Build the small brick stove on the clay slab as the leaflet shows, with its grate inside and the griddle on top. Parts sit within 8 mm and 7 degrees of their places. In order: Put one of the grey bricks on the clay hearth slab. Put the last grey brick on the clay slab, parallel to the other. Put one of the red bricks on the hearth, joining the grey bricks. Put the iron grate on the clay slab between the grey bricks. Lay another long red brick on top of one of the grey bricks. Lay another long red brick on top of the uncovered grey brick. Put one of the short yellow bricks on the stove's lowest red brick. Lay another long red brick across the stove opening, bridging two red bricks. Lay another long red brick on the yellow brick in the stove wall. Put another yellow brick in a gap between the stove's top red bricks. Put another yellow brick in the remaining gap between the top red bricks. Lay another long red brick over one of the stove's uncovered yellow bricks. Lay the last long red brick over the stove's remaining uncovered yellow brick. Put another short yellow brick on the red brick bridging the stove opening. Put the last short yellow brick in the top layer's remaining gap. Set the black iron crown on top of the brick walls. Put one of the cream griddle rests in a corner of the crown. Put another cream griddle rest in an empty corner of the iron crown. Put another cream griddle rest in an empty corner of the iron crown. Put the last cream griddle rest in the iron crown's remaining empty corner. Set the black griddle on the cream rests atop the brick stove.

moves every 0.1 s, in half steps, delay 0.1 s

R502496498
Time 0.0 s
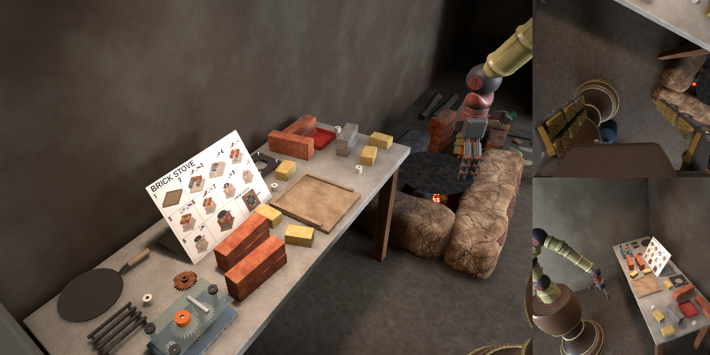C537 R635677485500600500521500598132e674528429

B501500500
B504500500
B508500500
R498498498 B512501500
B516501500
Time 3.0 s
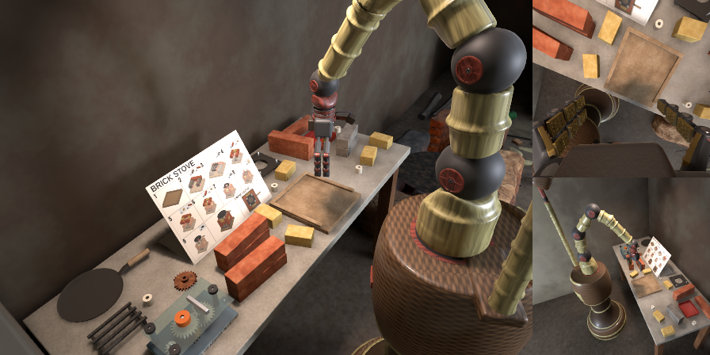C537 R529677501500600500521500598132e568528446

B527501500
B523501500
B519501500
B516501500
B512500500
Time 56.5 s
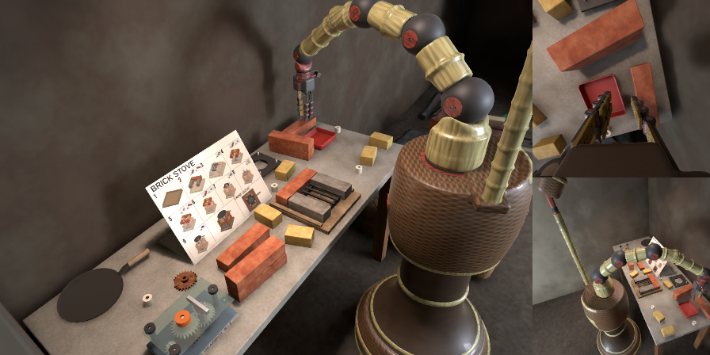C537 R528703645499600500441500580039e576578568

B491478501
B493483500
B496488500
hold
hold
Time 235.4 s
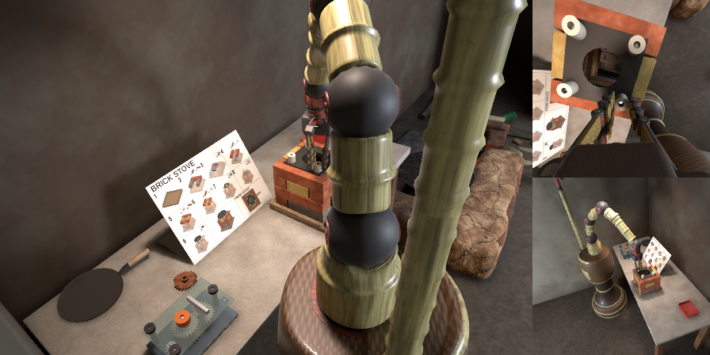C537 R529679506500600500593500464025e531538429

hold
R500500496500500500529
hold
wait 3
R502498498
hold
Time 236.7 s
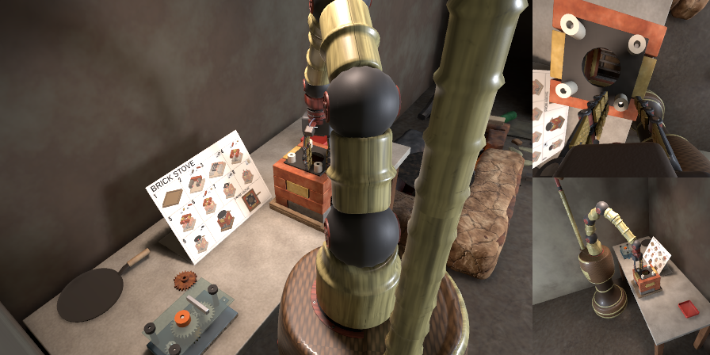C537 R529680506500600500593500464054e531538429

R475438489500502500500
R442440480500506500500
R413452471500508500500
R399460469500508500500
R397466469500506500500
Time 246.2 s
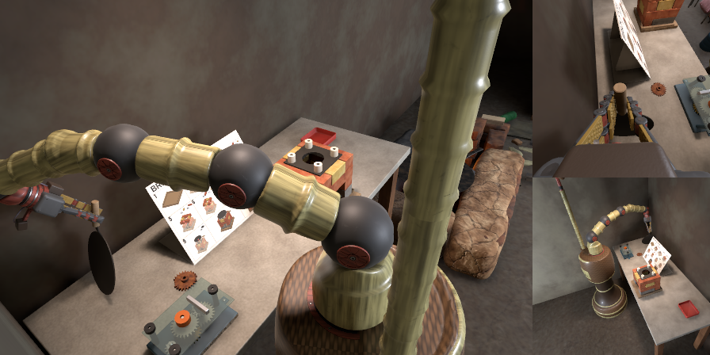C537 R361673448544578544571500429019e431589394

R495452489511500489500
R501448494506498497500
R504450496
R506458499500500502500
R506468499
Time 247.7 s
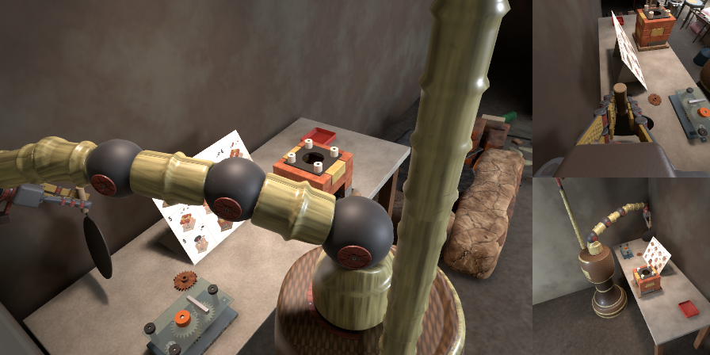C537 R359656447550571550571500429019e427594390

R512444499
R516436502
R522426504
R527420507
R535412510
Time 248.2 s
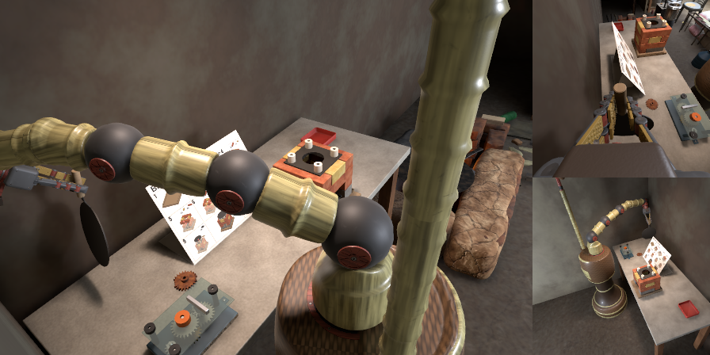C537 R362641448550571550571500429019e431583390

R545408515
R556406520500498502500
R568406525
R577410530
R583418533498498500500
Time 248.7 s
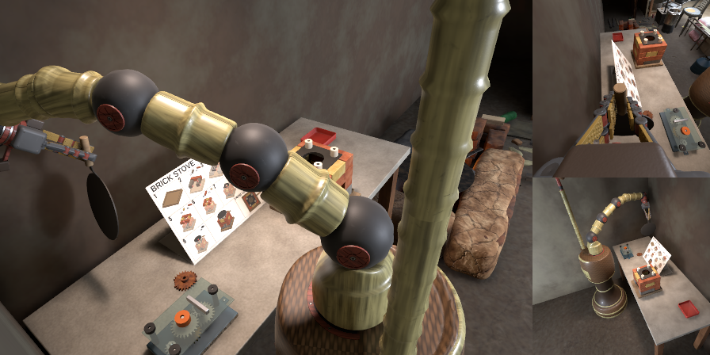C537 R377619454549571551572500430019e445558391

R587430535
R593436538
R597442538500500502500
R599446538500498502500
R601454539
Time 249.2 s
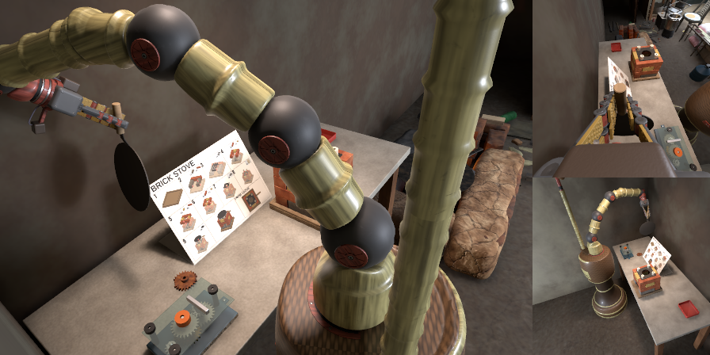C537 R398606464548571552573501432019e462541392

R603458539498498500500
R602464541
R604468541498498500500
R606472541
R606476541500498500500
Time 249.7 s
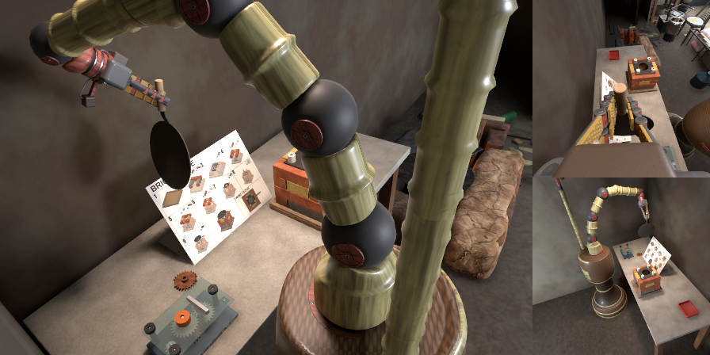C537 R429597476547571553575500433019e487525391

R604478541500498500500
R605482539
R604484541498498500500
R606488541
R606490541
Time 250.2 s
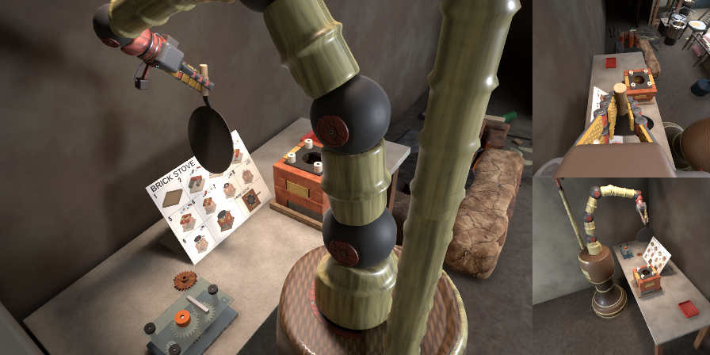C537 R456595488545571554576501435019e505518388

R606494541498498500500
R606496541
R606498541500498500500
R604502541500498500500
R603506539
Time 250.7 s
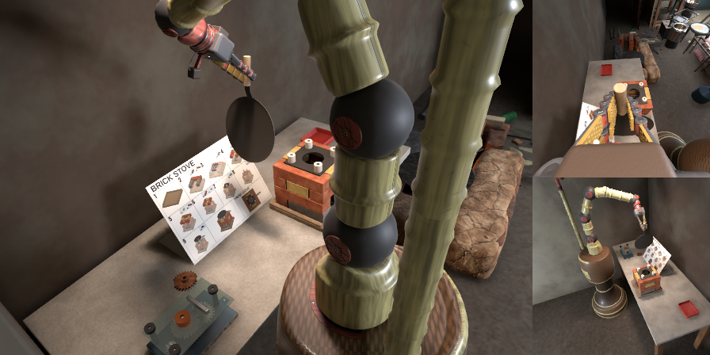C537 R482596499544571555577501436019e516516386

R599508536498498500500
R591508536
R581510533500498500500
R572512528
R562514523
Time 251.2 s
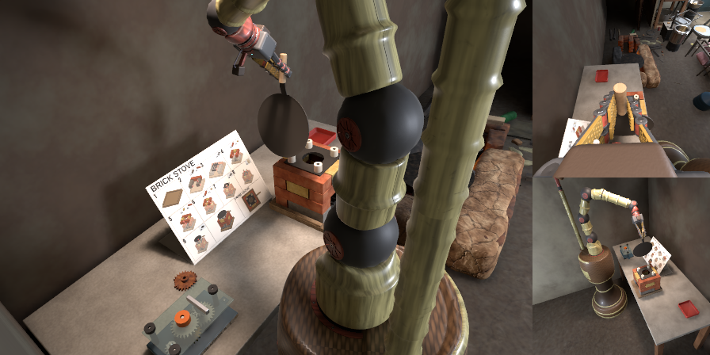C537 R507601510543571556578501438019e524515384

R554512520498498500500
R545512517
R535514512e498498520
R523514506
R514512503
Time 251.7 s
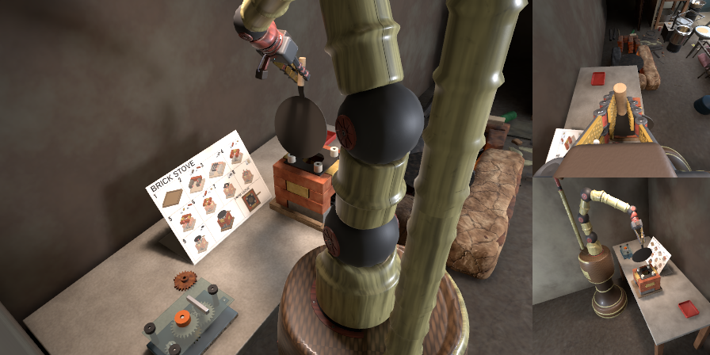C537 R518606515543571556579500439019e525515387

R504506498
hold
hold
R502490496500500500500
hold
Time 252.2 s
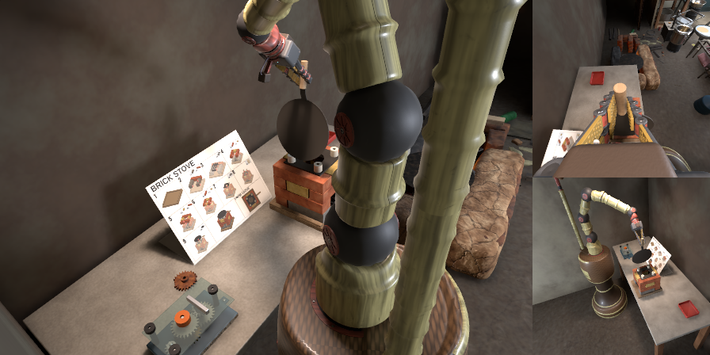C537 R519608515543571556579500439019e525515388

hold
R500502496e497514506
R500512496
R502524496
R504526500
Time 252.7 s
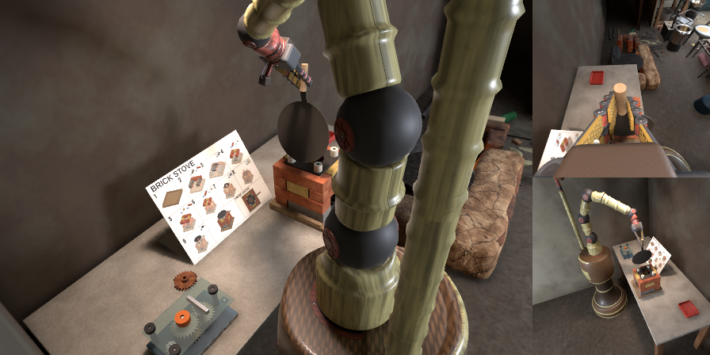C537 R519611515543571556579500438019e525517388

R507536507
R514536518496500502500
R525524531489500507500
R536512540483500512500
R543506547482500514500
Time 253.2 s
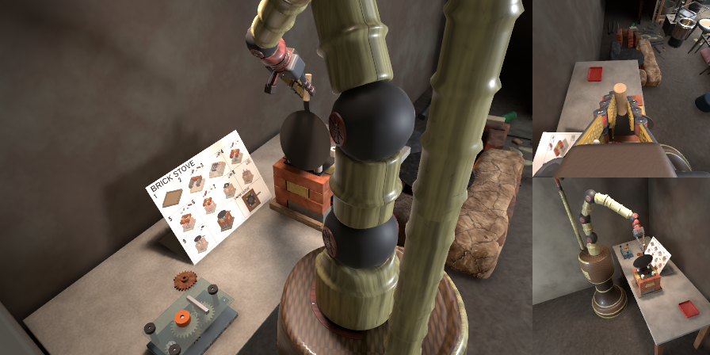C537 R524621522540577550579499438019e524520398

R543510547484500516500
R539514546482500514500
R537518546482500514500
R538522544482500514500
R538528542484500514500
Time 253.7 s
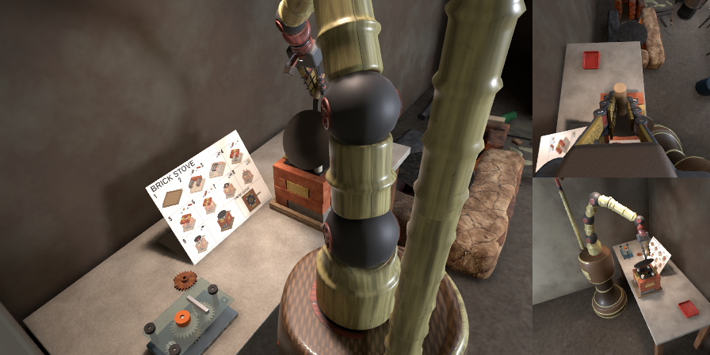C537 R533627535526591533579499439019e528525415

R538532540485500512500
R536536538485500512500
R534540536482502514500
R533542534482502514500
R529546531482500514500
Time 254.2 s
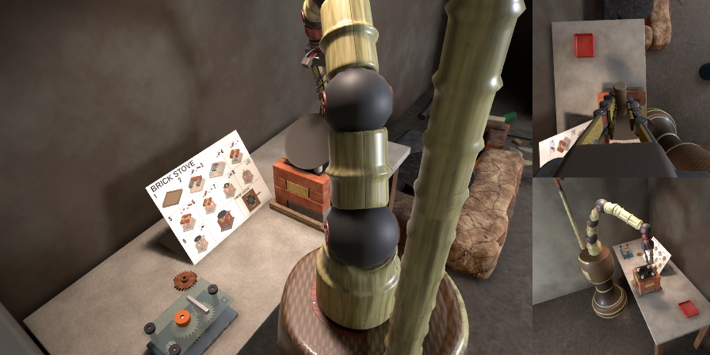C537 R541636545513598516579500439019e532533431

R527550529482500514500
R525552527482500514500
R524554525482500514500
R522554522482500514500
R520556520482502516500
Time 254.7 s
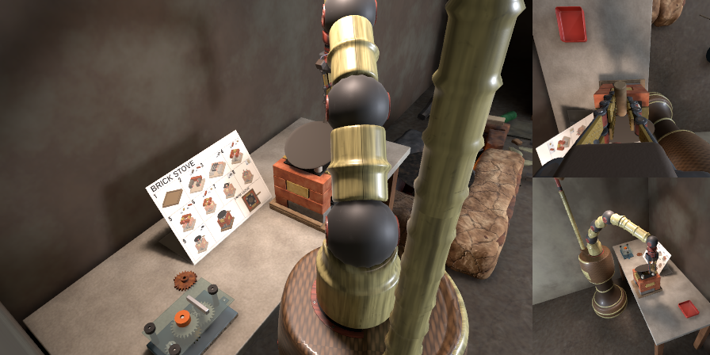C537 R548651553498600497579499439019e540551452

R518556516484502514500
R515554514484500514500
R511548511487500513500
R507550507489502511500
R506542503491502507500
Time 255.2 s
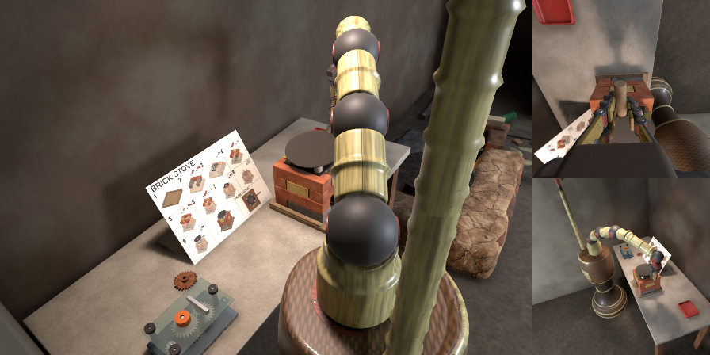C537 R551667558484596478579499439019e548582470

R504532500493502507500
R504520500495502506500
R502514498498502504500
R500506498
hold
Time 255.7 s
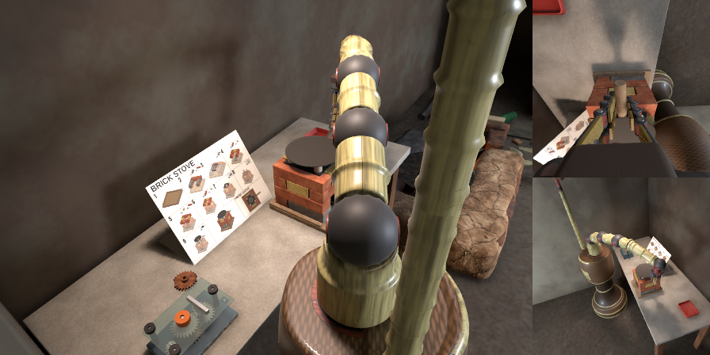C537 R552673558479594472579499439019e551595474

hold
R500500496502502500540
R500500496502502500540
R500500496502502500540
R500500496502502500540
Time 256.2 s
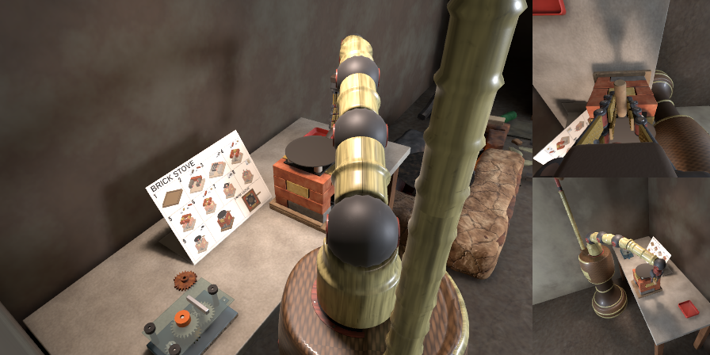C537 R552673558479594472579499439019e551595474

R500500496502502500540
R501496494502500500540
R501496494502500500540
R501496494500500500535
hold
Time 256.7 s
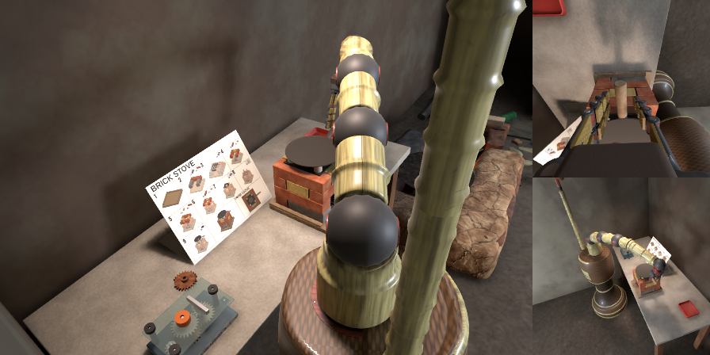C537 R552674558479594473579500439052e551594474

hold
hold
hold
R501490494
R501466494
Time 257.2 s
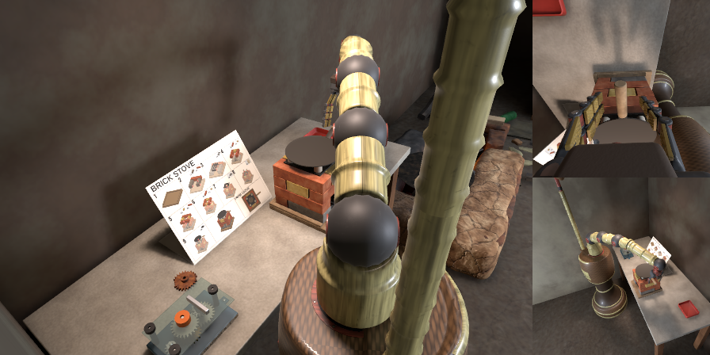C537 R552674558479594473579500439074e551595474

R501436494
R503410494
R503398494
R501400494
R499418490500500500500e502564516
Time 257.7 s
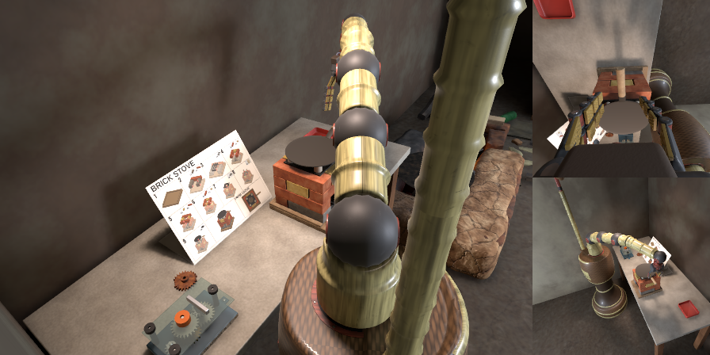C537 R552652559479594473579500439074e551593474

R499454488e503560512
R499484486
hold
hold
hold
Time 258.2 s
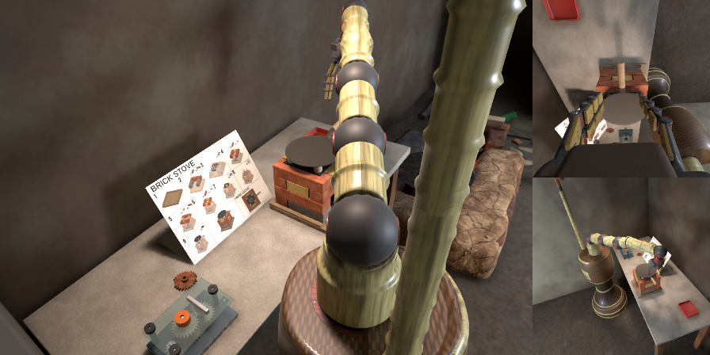C537 R552646559479594473579500439074e551600475

hold
hold
hold
hold
hold
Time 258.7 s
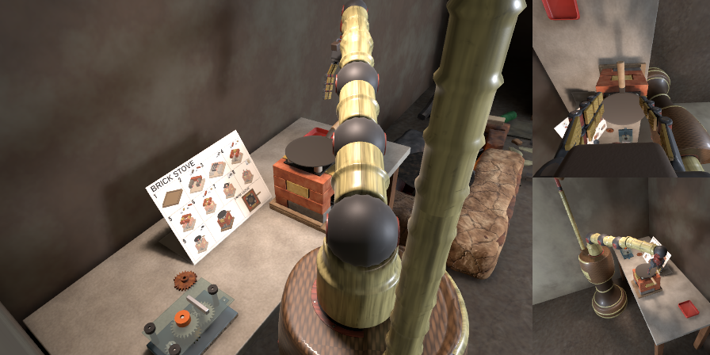C537 R552646559479594473579500439074e551600475

hold
hold
hold
hold
hold
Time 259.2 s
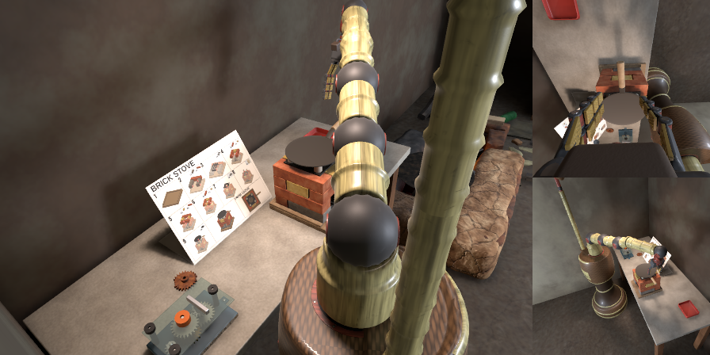C537 R552646559479594473579500439074e551600475

done
